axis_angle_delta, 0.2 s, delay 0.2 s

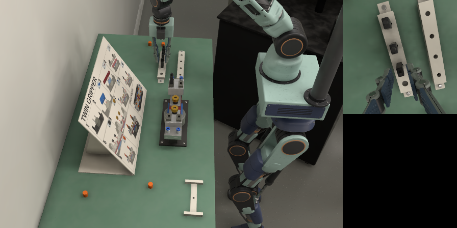R 479 -189 67, -1 0 -100, -100 -1 1, 28. Base. Camera 360 1154 1144, 4 -69 -73, -100 -7 1

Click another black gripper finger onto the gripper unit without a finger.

position: 0.0 0.0 -1.5; rotation: -0.32 -0.94 0.11 0.1
base: 0.0 0.0 0.0
